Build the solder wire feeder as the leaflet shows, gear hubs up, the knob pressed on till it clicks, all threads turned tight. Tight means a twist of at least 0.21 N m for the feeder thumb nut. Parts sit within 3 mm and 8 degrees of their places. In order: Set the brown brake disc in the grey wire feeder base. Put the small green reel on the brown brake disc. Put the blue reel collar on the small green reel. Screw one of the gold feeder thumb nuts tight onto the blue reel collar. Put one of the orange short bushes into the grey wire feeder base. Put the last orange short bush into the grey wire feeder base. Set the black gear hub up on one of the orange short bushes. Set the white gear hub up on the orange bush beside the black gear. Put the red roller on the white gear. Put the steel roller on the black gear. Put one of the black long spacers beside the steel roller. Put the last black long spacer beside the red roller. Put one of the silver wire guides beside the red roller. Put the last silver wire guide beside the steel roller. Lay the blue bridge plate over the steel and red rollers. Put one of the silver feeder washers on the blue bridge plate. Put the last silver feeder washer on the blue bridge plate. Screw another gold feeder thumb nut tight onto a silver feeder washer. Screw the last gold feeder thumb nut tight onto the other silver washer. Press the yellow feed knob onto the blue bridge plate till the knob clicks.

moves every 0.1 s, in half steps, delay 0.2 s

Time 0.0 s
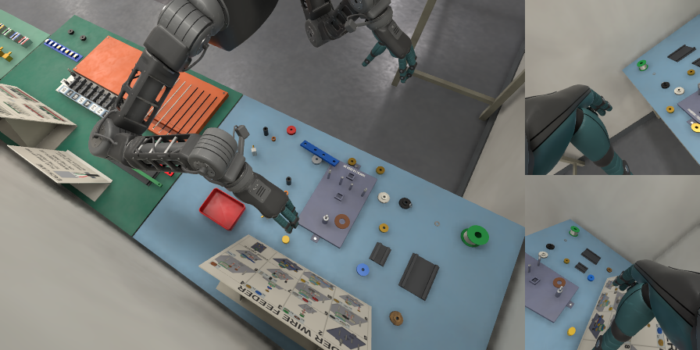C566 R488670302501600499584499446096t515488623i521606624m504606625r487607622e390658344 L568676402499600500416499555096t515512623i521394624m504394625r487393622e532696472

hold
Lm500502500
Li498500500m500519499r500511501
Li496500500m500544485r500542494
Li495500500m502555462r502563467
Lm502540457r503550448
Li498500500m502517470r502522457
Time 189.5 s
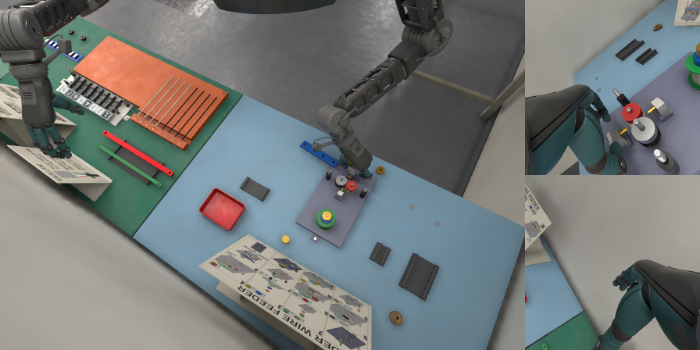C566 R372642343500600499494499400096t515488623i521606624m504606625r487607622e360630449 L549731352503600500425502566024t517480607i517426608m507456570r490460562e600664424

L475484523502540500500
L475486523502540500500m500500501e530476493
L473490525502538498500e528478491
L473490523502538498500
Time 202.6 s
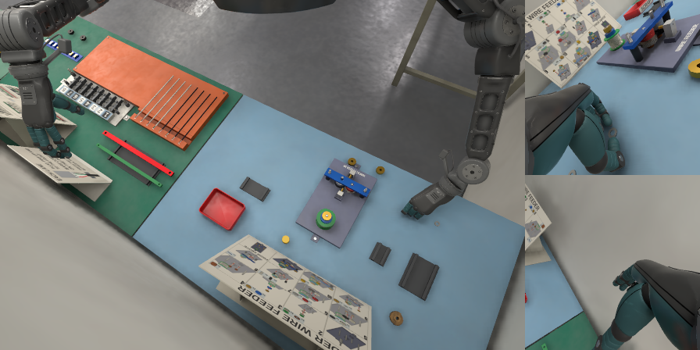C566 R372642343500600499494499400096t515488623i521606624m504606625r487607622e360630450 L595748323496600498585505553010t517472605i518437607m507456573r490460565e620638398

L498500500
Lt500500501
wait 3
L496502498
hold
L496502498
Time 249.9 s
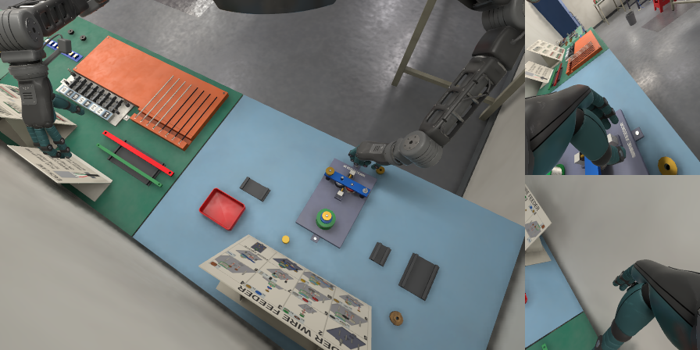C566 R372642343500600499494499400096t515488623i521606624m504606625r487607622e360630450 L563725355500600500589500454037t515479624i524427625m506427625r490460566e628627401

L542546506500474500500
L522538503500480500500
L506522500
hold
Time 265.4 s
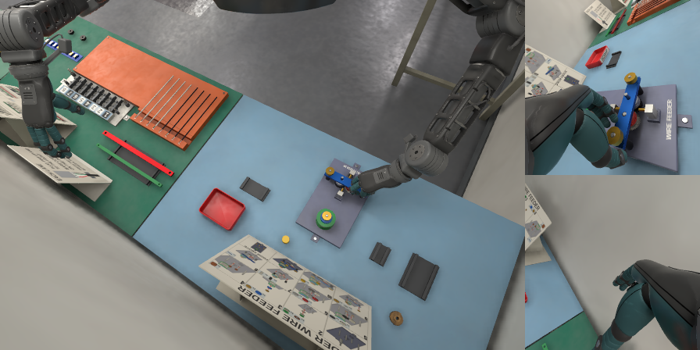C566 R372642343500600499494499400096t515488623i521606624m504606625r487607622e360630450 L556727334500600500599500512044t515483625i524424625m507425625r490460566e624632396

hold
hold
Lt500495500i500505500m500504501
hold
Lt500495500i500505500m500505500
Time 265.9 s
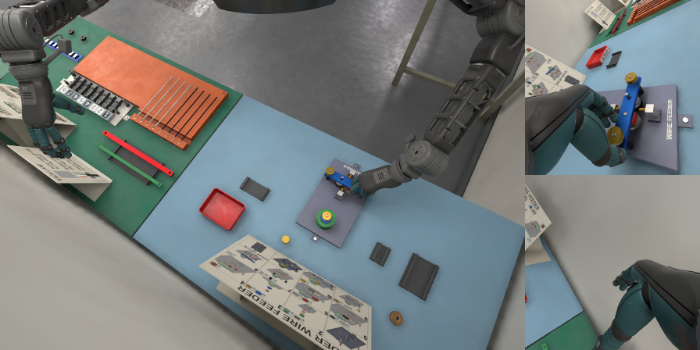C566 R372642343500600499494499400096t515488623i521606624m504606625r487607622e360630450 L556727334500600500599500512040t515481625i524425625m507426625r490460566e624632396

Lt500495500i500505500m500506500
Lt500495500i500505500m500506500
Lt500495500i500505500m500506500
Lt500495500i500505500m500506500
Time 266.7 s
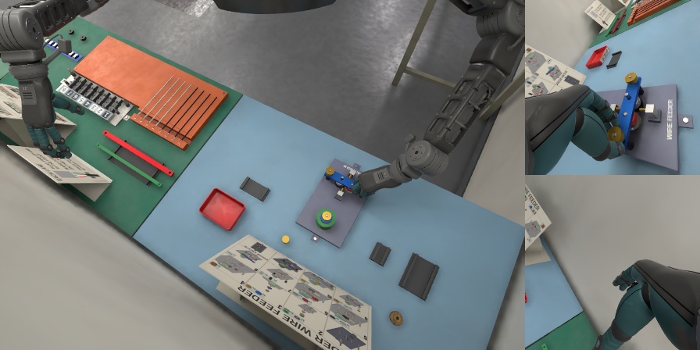C566 R372642343500600499494499400096t515488623i521606624m504606625r487607622e360630450 L556727334500600500599500512022t515474625i524437626m507436627r490460566e624632396

Lt503466488i498513495m499515493
L500500500500504500500t502474491i499511496m499513494r500500497
L498500500500524500500r500500497
L498500500500546500500i498511496
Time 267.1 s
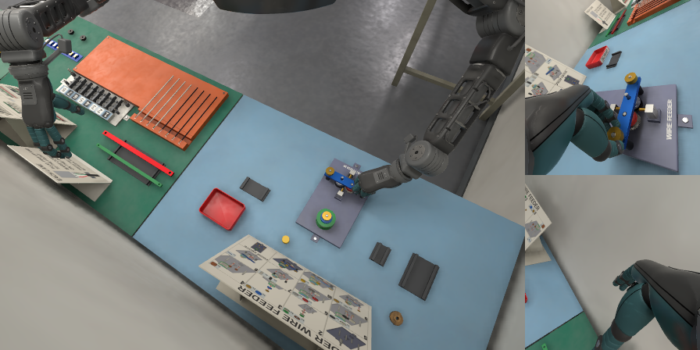C566 R372642343500600499494499400096t515488623i521606624m504606625r487607622e360630450 L556727334500600500599500511018t516470624i524438625m506437626r490460563e624632396

L498500500500558500500r500500497
L498500500502560500500t500472489i498513495m500514494r500499497
L498500500502560498500t500469487i497515494m500515493
L498500500500560498500t500466485i497517493m500516492r500499497
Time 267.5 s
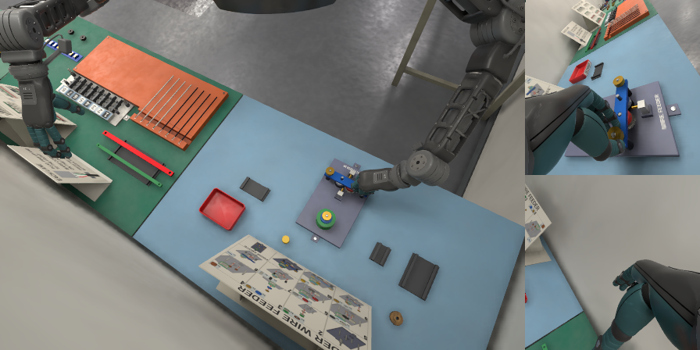C566 R372642343500600499494499400096t515488623i521606624m504606625r487607622e360630450 L556727334500600500596500471018t518470624i524437625m505438625r490459559e619636391

L498500500500560500500e472506459
L498500500502558500500t498466485r500499498
L498500500502546498500t497466485m501515493
L498500502500532498500
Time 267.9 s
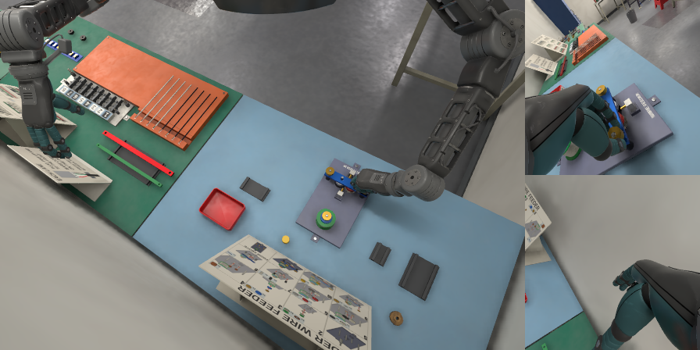C566 R372642343500600499494499400096t515488623i521606624m504606625r487607622e360630449 L556727334500600500580500440017t520470624i523437625m504439625r490458556e613638383

L500500502500522500500t494467485r500499500
L500500502500520500500
L500500502500520500500
L500500502500522500500
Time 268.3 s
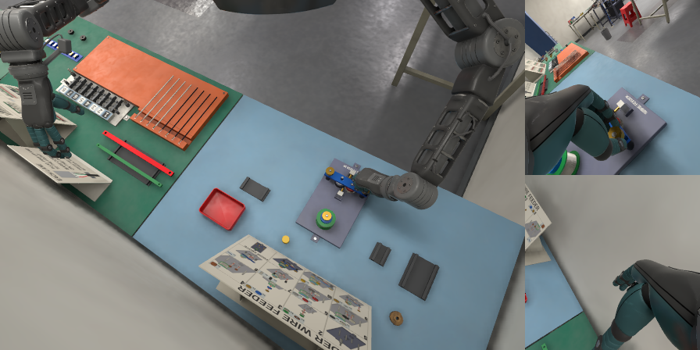C566 R372642343500600499494499400096t515488623i521606624m504606625r487607622e360630449 L556727334500600500568500426017t521470624i523437625m506439625r490457556e611638380

L500500502500522500500t492466485
L500500500500494500500
hold
Lt491466485
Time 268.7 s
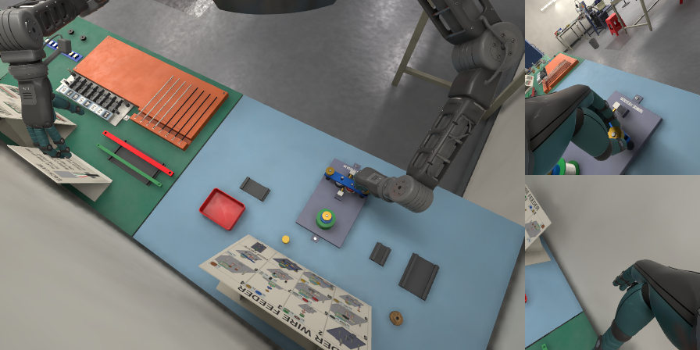C566 R372642343500600499494499400096t515488623i521606624m504606625r487607622e360630449 L556727334500600500561500421017t520470624i523437625m506439625r490457556e609639379

hold
hold
Lt496479493i499510497m500509496
L498498500t499496499i500502499m500502499
Lt500502500i500498500m500498500
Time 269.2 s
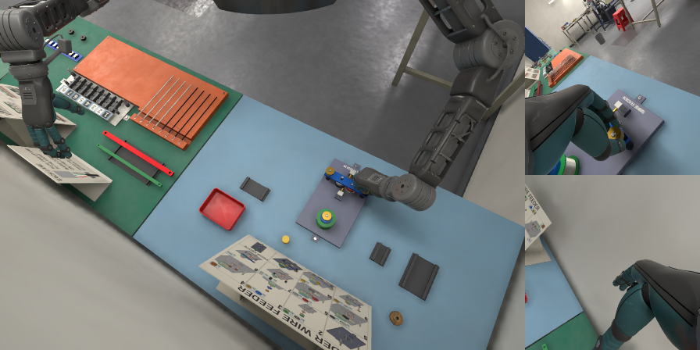C566 R372642343500600499494499400096t515488623i521606624m504606625r487607622e360630449 L557727334500600500565500424018t519470624i523437625m506438625r490457556e610639380

Lt499503500i500496500m500496500
Lt498507500i500492500m500492500r500501501
L500496500t496507499m500492500r500501505
L496476498500496500500t496504499i500497500m501495500r500503506
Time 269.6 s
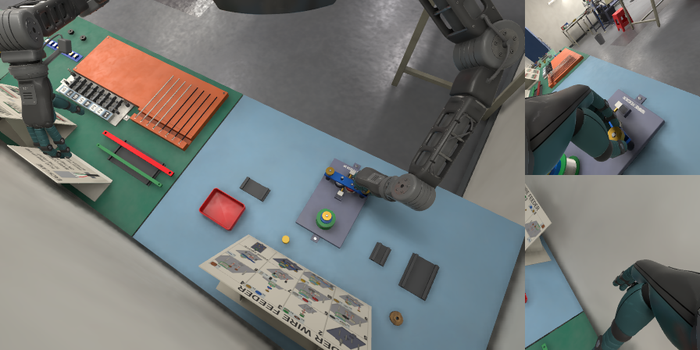C566 R372642343500600499494499400096t515488623i521606624m504606625r487607622e360630449 L556727334500600500564500423027t519475625i523432625m506433625r490457556e610639380

L488454493500492500500t498501500r500502507
L459450476500480500500t499499500r500501505
L424460460500468500500
L400476449500462500500
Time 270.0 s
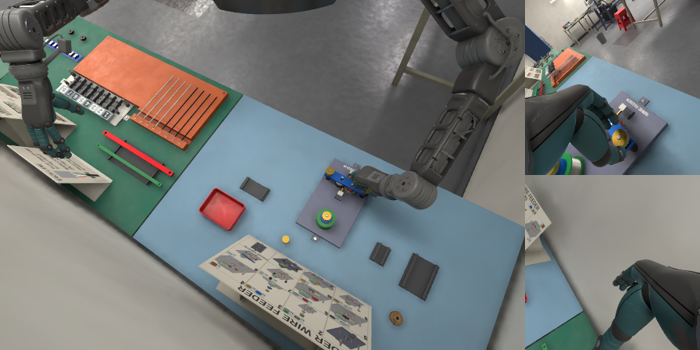C566 R372642343500600499494499400096t515488623i521606624m504606625r487607622e360630449 L555721333500600500567500426035t516479624i523429625m506428625r490460563e611637380

L398486447500462500500r500500501e454516464
L399492445500462502500e450514462
L399494445500460502500
L397498445500460502500
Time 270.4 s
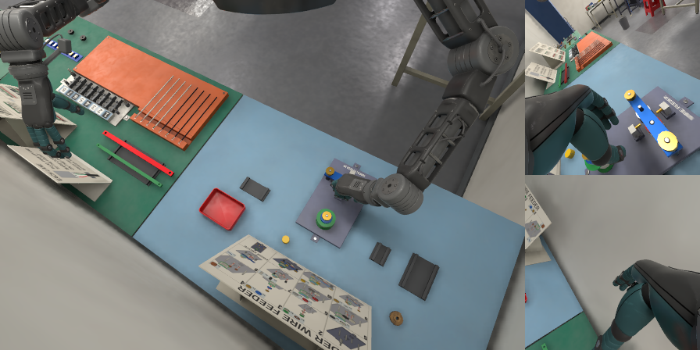C566 R372642343500600499494499400096t515488623i521606624m504606625r487607622e360630449 L536717323501600500584500445035t515478624i523429625m507428625r490460566e602640373

L397502445498460500500
L399508445498462500500
L400516447498462500500
L406534449498462502500
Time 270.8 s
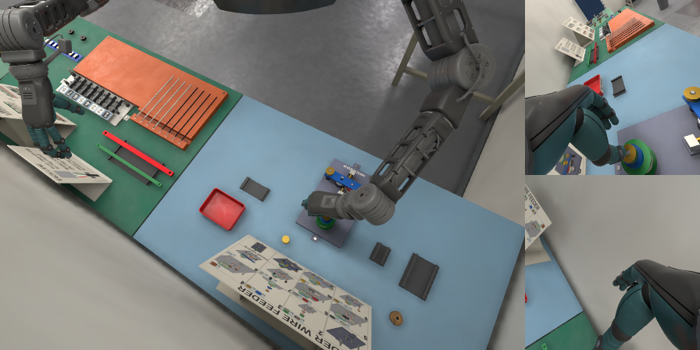C566 R372642343500600499494499400096t515488623i521606624m504606625r487607622e360630449 L515717312500600500596500471035t515478624i523429625m507428625r490460566e589644366

L414552456498462502500
L438566467500466500500
L459570478498470500500e442518499
L483562489498476500500
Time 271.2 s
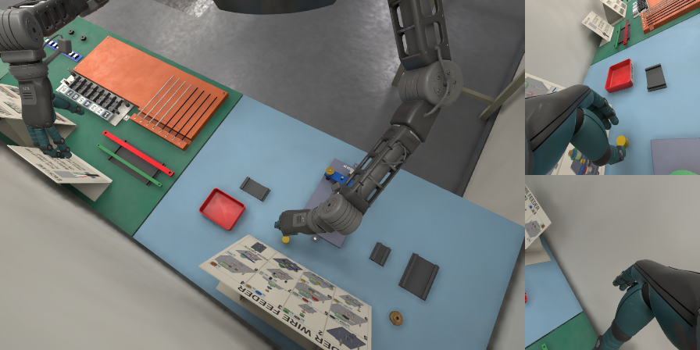C566 R372642343500600499494499400096t515488623i521606624m504606625r487607622e360630449 L495726302500600501600500499035t515478624i523429625m507428625r490460566e573648363

L494548496498484500500
L500528498498492500500
hold
hold
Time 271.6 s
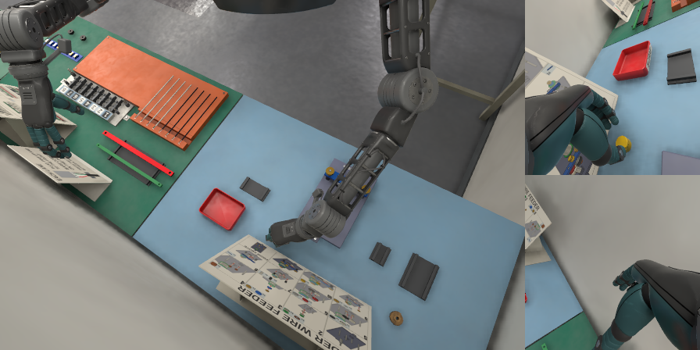C566 R372642343500600499494499400096t515488623i521606624m504606625r487607622e360630449 L492735300500600500599500511035t515478624i523429625m507428625r490460566e567651364

hold
hold
hold
L502504498
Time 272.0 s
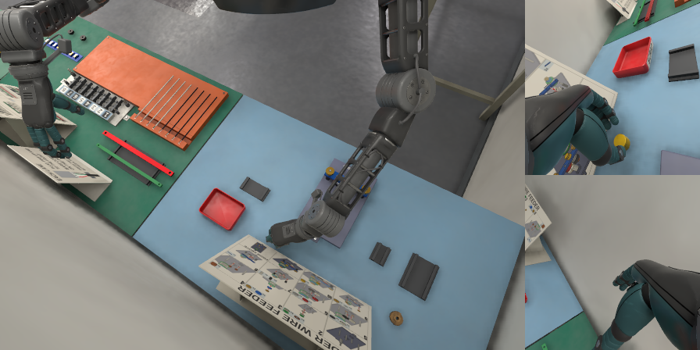C566 R372642343500600499494499400096t515488623i521606624m504606625r487607622e360630449 L492736300500600500599500512035t515478624i523429625m507428625r490460566e567651364

L502508494502498500500
L500510496
L500510498
L500512500
L500514500
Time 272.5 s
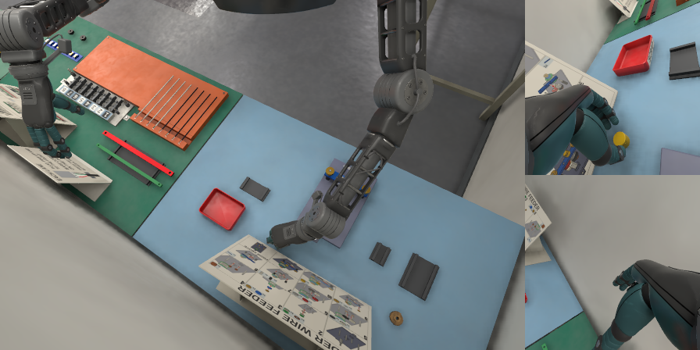C566 R372642343500600499494499400096t515488623i521606624m504606625r487607622e360630450 L492737299500600500599500513035t515478624i523429625m507428625r490460566e565651364

L498512500
L500512500
L500512500
L500512500
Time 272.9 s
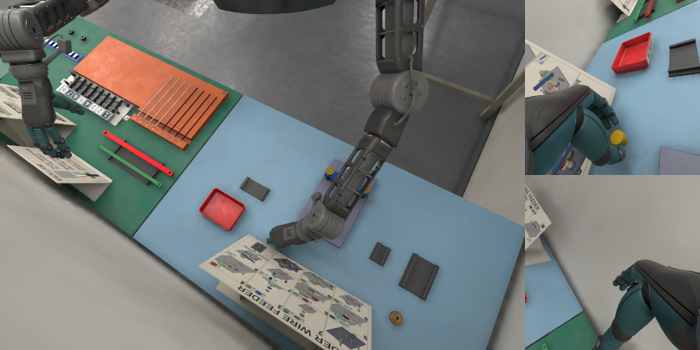C566 R372642343500600499494499400096t515488623i521606624m504606625r487607622e360630449 L492740299500600501599500513035t515478624i523429625m507428625r490460566e563652364

L500510500
hold
hold
hold
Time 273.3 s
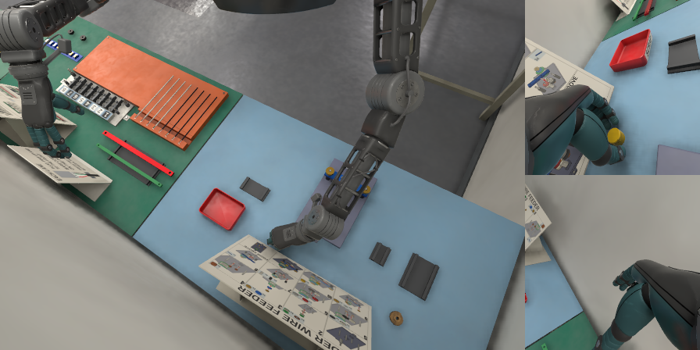C566 R372642343500600499494499400096t515488623i521606624m504606625r487607622e360630449 L492742299500600500599500513035t515478624i523429625m507428625r490460566e561652364

Lt500496500i500504500m500505500
hold
Li500504500m500505500
Lt500497500i500504500m500505500
Lt499497500i500504500m500505500
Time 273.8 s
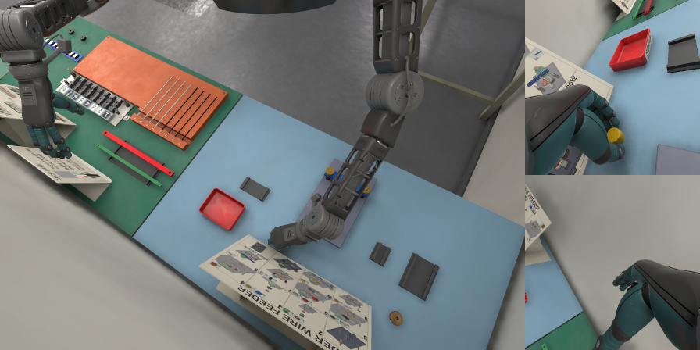C566 R372642343500600499494499400096t515488623i521606624m504606625r487607622e360630449 L492742299500600500599500513027t516475624i523433625m507433625r490460566e561652364

Lt499497500i500504500m500505500
Lt500497500i500504500m500505500
Lt500501500i500504500m500501500
Li500505500
